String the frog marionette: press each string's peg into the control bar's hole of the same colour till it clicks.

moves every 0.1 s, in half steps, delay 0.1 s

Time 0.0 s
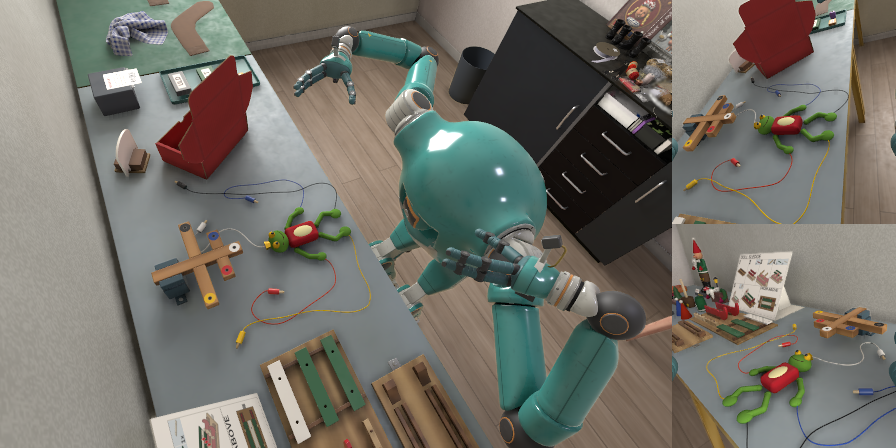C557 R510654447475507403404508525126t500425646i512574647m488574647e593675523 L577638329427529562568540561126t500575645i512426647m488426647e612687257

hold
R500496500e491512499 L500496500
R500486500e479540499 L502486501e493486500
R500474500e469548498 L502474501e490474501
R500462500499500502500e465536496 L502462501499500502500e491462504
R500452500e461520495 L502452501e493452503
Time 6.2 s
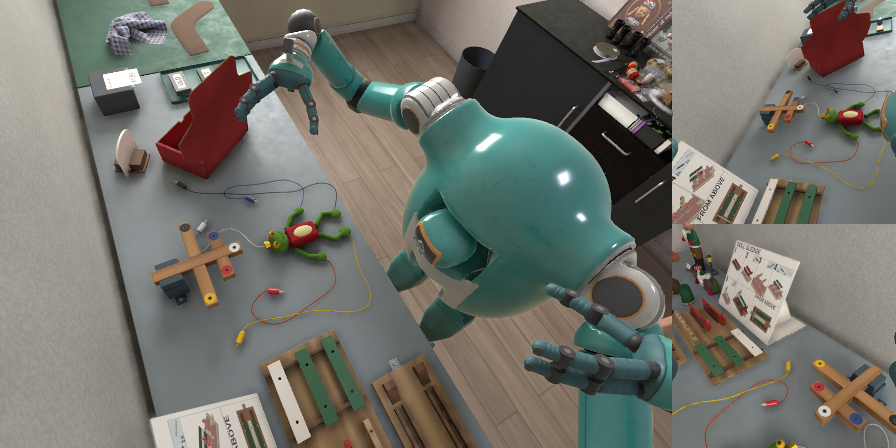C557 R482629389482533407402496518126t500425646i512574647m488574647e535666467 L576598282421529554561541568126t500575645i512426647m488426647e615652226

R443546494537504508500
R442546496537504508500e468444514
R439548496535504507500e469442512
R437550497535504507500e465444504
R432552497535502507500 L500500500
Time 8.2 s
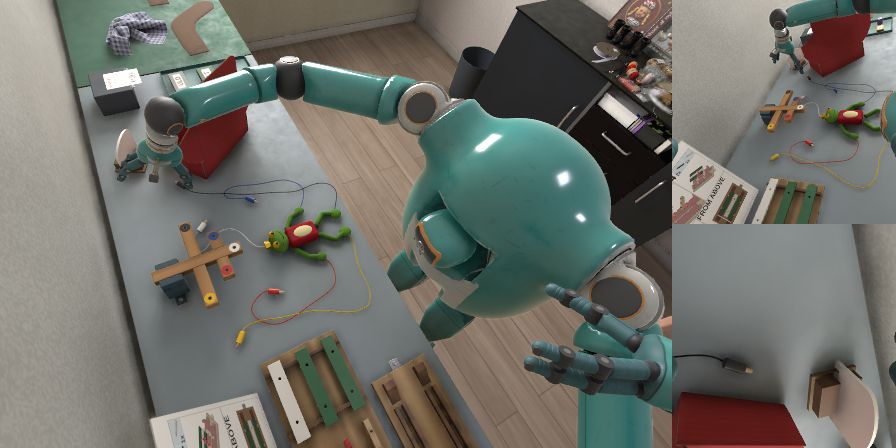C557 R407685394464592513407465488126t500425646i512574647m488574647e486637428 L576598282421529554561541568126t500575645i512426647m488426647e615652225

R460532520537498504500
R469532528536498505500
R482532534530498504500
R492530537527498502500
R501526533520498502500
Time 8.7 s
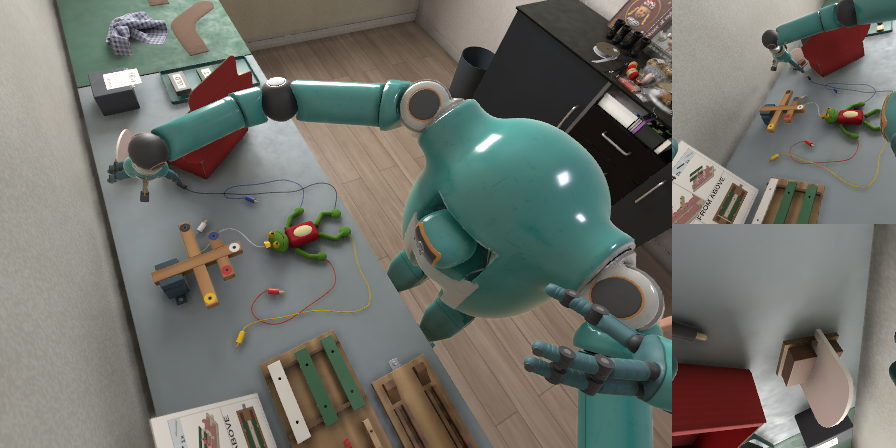C557 R399693401462584539408469477126t500425646i512574647m488574647e483640418 L576598282421529554561541568126t500575645i512426647m488426647e614652225

R504520524511498502500
R503512514
R501504505502500501500
R500500500
hold
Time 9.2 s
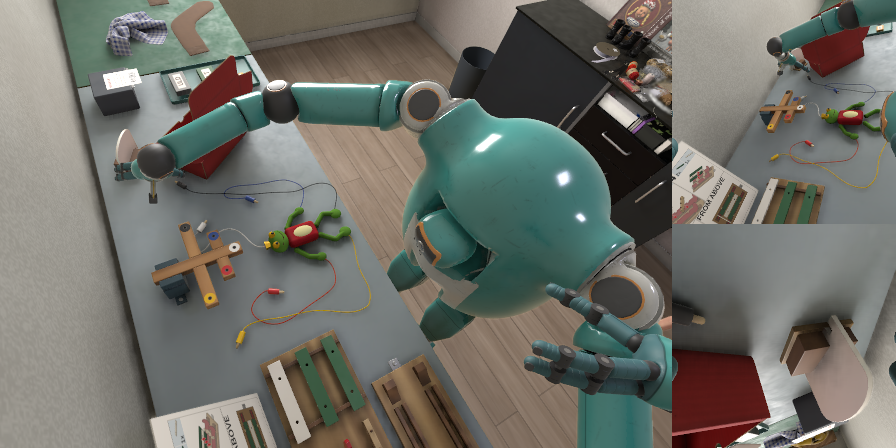C557 R399697407460579547409470473126t500425646i512574647m488574647e484641419 L576598282421528554561541568126t500575645i512426647m488426647e614652225

R500502500
R503516507
R505530510
R502534508
R501532503
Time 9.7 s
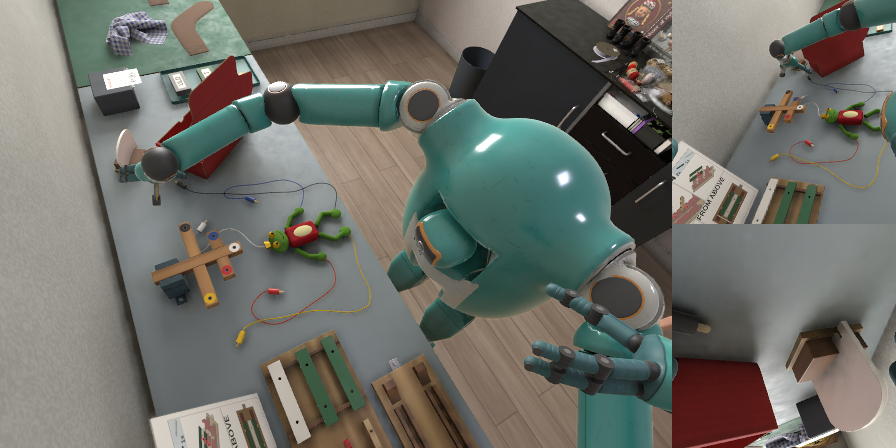C557 R399702409460579548408470473126t500425646i512574647m488574647e485644419 L576598282421529554561541568126t500575645i512426647m488426647e614652225

R501526498e503518490
R499518497
R498508496
R496502491497500501500
R493496484495500501500
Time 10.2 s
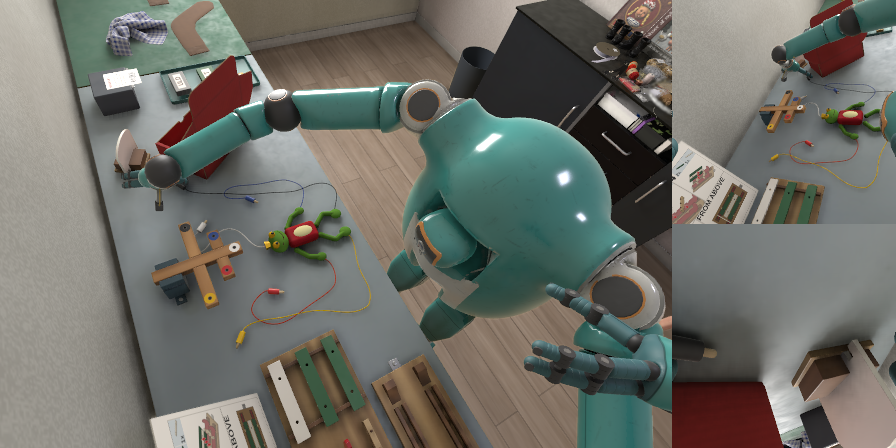C557 R399706408460579547408470473126t500425646i512574647m488574647e485646417 L576598282421529554561541568126t500575645i512426647m488426647e614652226

R491496480493500503500
R489496479493500503500
R489496479493500503500
R489496479493498503500
R491498483493498503500
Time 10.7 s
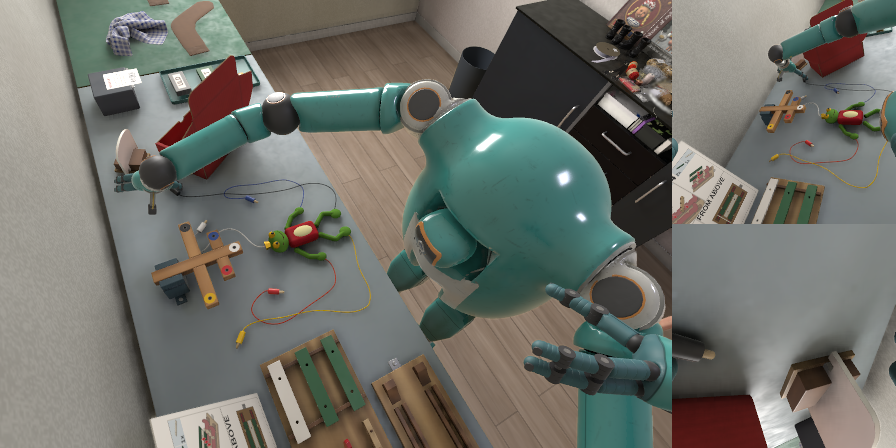C557 R396705402458580542409466475126t500425646i512574647m488574647e484646414 L576598282421529554561541568126t500575645i512426647m488426647e614652226

R493498491496500502500
hold
R500500500
hold
hold
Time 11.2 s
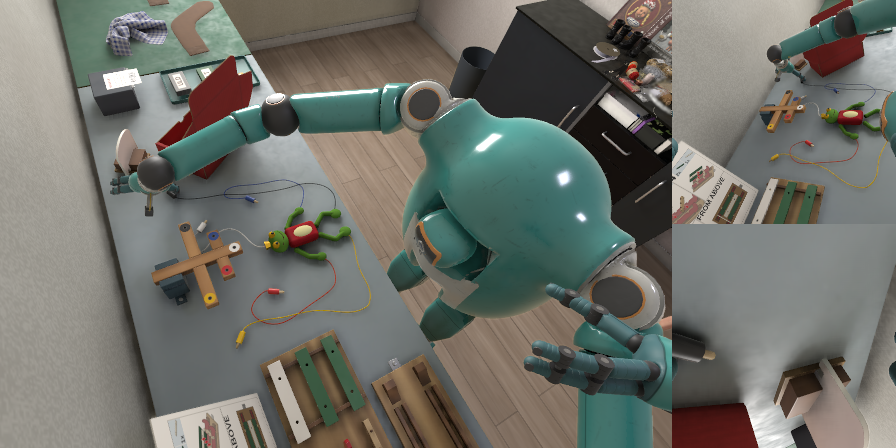C557 R395705401457581541410465475126t500425646i512574647m488574647e484646413 L576598282421529554561541568126t500575645i512426647m488426647e614652226

hold
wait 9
R500492500t500504500i500496500m500496500 L488504504502504497500t500496500i500504500m500504500
R500484500t500512500i500488500m500488500 L473510510502508492500t500488500i500512500m500512500
R500482500 L457524514503514488500t500488500i500512500m500512500
R500482500t500510499i500489499m500489499 L446538517502518485500t500490500i500511500m500511500
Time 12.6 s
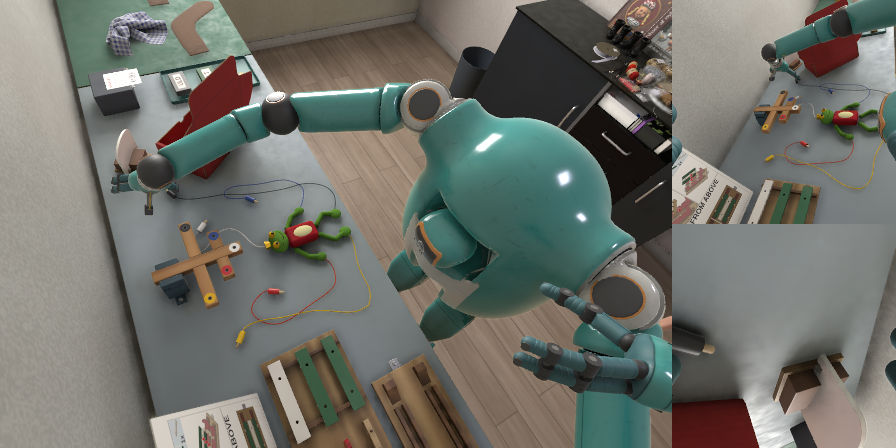C557 R395703401457581541410464475123t500429646i512569647m488569647e484645414 L573599283423530557564538567123t500571646i512431647m488431647e613653226

R503484499501498498500t500507499i500490499m500490499 L436552522499518478500t500493500i500511500m500511500
R506486501502498497500t500506500i500489500m500489500 L429562525493516473500t500494500i500511500m500511500
R510496503501498494500t500506500i500488500m500488500 L427566529490512471500t500494500i500511500m500511500
R508502502500498496500t500506500i500487498m500487498 L426568530487504471500t500494500i500511500m500511500
R508506502500498496500t500507500i500488494m500488494 L428570531485498475500t500493499i500511495m500511495
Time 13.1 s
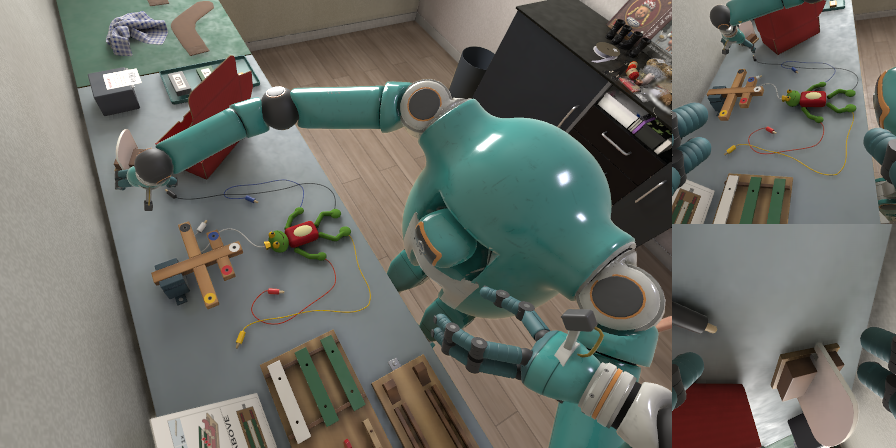C557 R397700401459582540409467473089t500443646i512550647m488550647e484643416 L553616290443550566582522554090t500556646i512450647m488450647e602657231

R508506502501496494500t500508500i500487488m500487488 L430570531484494476500t500492499i500511491m500511491
R509506501t500509500i500487486m500487486 L429570532483490478500t500492500i500513485m500513485
R511506502500498496500t500509496i500489489m500489489 L430568535483488478500t500491497i500512488m500512488e466474503
R510506503501498494500t500510492i500490494m500490494 L431570533483486478500t500491493i500511492m500511492e465472504
R508504502503496495500t500510489i500490498m500490498 L431570533484486481500t500491490i500510497m500510497
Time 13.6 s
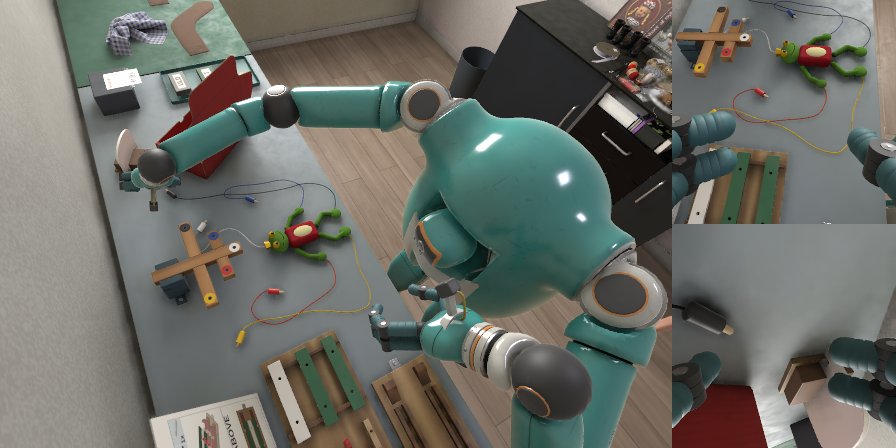C557 R400701402461583540409472471057t500456644i512530631m488530631e484643417 L534637300453571553582511557058t500545644i512469632m488469632e591652234

R508506502502496497500t500512487i500495500m500495500 L432570536485484482500t500488487i500506499m500506499
R508506502500498496500t500510491i500495500m500495500 L432572536484482481500t500489490i500506500m500506500
R508504502501498494500t500508494 L433572537484482481500t500491494
R508504502501498494500t500506498 L432572539485482482500t500494498i500503500m500503500
R508506502500496496500t500506500 L434572540487482483500t500495500
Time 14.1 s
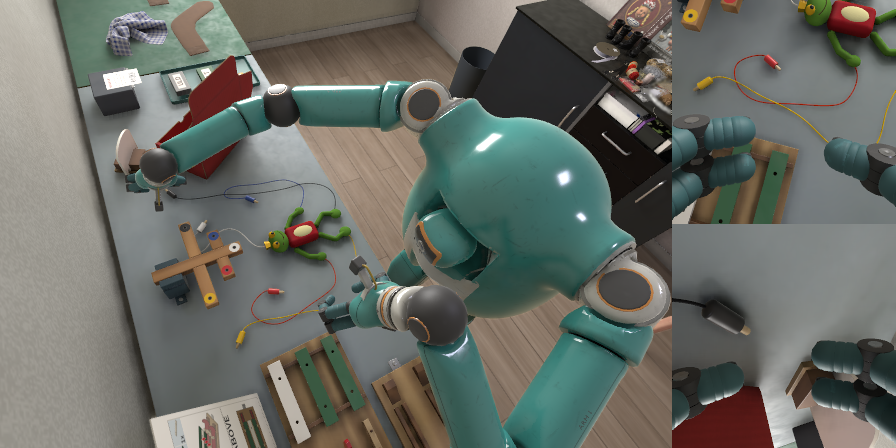C557 R402703402464584540408477468033t500471629i512522630m488522630e485643418 L516657309462586535574506567034t500529630i512478631m488478631e575651244

R508506502500496496500 L434572540486480485500t500494500
R509506501501498494500t500506499i500498499m500498499 L434572540486480485500e445504565
R509506501501498494500t500503500i500500501m500500501 L437574539487480483500e446504570
R509506501500496496500t500503498i500497499m500497499 L439576540487480483500e451502573
R508504502502498497500t500500501i500501501m500501501 L440576541486480485500
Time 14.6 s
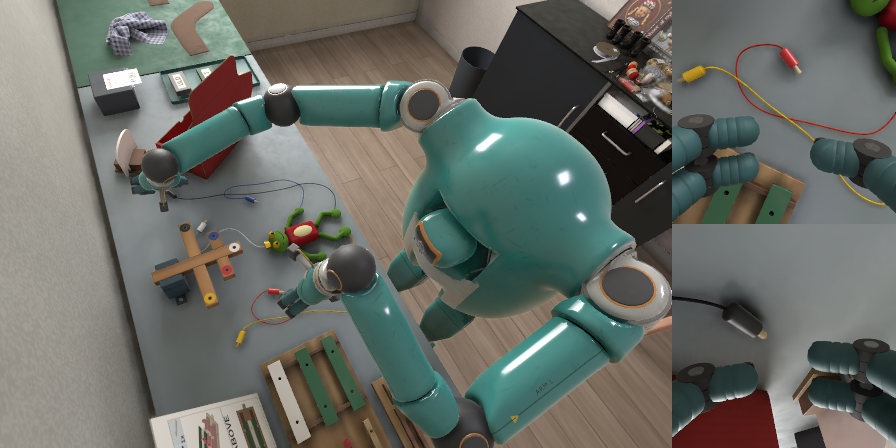C557 R404704403467586540408481465025t500478629i512521630m488521630e485644420 L498678320473595517562503578026t500523630i512479631m488479631e560651262

R508504502502498497500 L442578542488478486500
R508506502501496494500t500499501 L445580542489478484500
R508506502501496494500i500501500m500501500 L456572534489482487500
R508504502500498496500 L466562529492484490500
R511504502500498496500 L480548521495486492500
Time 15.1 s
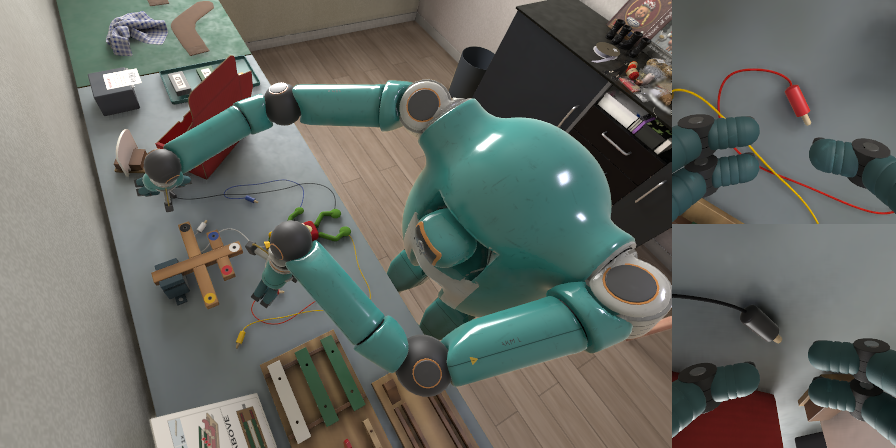C557 R406705403469586540409485462026t500478630i512521631m488521631e485644420 L485698329485599503549505587026t500522630i512479631m488479631e552649281

R509504501500498496500 L490532513496490495500
L497516505
L499504502
L500500500500500500500
R500500500
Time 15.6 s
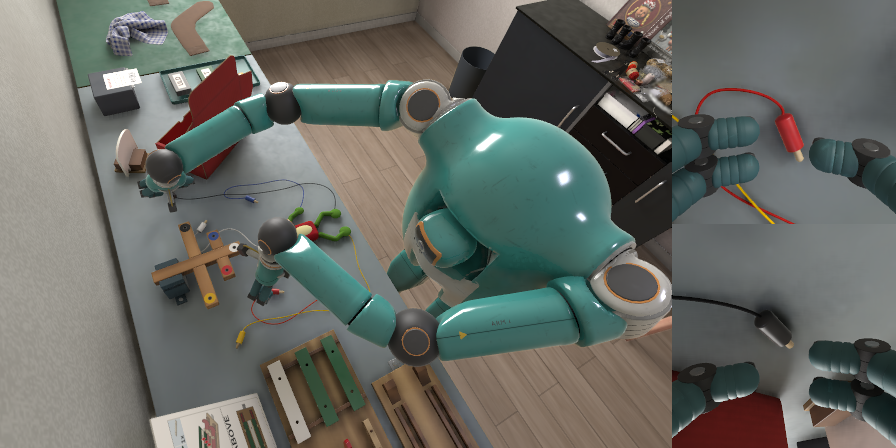C557 R408706403471587540409488461026t500478629i512521631m488521631e485644421 L483705332489599499542506590026t500522630i512479631m488479631e550649290

hold
hold
hold
R498510508500502500500 L498512499
R495520513501504498500 L497524501
R497526510 L497530501
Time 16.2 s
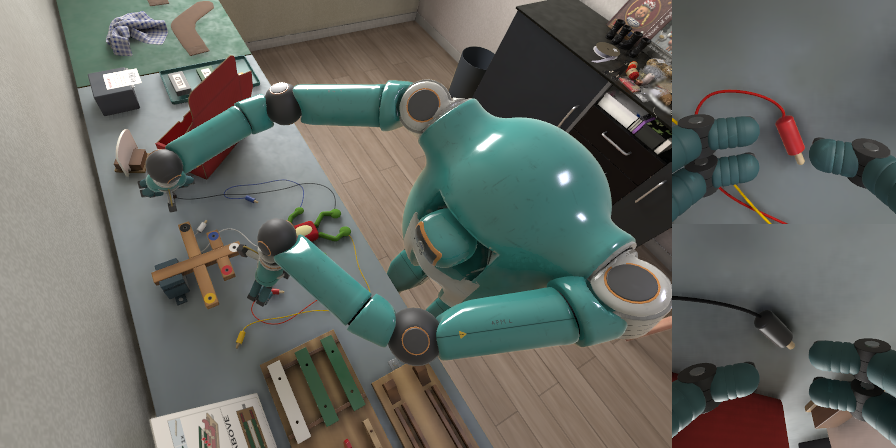C557 R408708405472587540408488462026t500478629i512521631m488521631e485644421 L483707332490599499543506590026t500522630i512479631m488479631e550649291

R499524502 L496528500
R500522500 L497528501
R500516500 L497528501
R500510500 L500518500
hold
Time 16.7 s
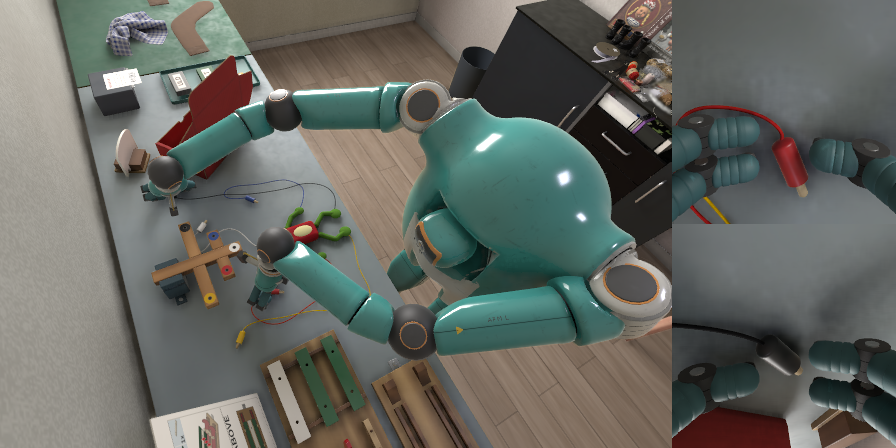C557 R407713405473587541408489462026t500478629i512521631m488521631e486647418 L482715332490599499543506590026t500522630i512479631m488479631e551652293

hold
hold
R500504500t500505500i500495500m500495500 L498504499t500497500i500505500m500505500
R500508500 L498508499
R500508500t500505500i500495500m500495500 Lt500497500i500505500m500505500
Rt500503500i500495500m500495500 Lt500496500i500505500m500505500
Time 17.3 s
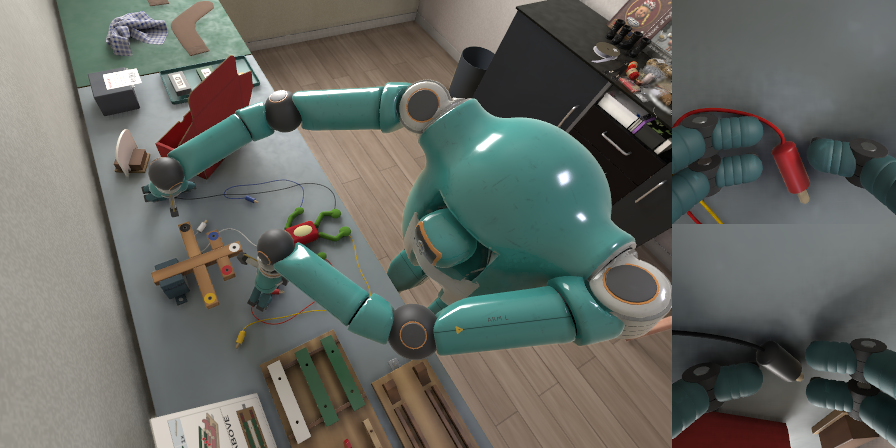C557 R407715405473587541408489462019t500482629i512518631m488518631e486647418 L482716332490599499543505590020t500520630i512483631m488483631e551653293

Rt500502500i500495500m500495500 Li500505500m500505500
Rt500502500i500495500m500495500 Lt500496500i500505500m500505500
Rt500503500i500495500m500495500 Lt500496500i500505500m500505500
Rt500504500 Lt500496500
Rt500504500 Lt500496500
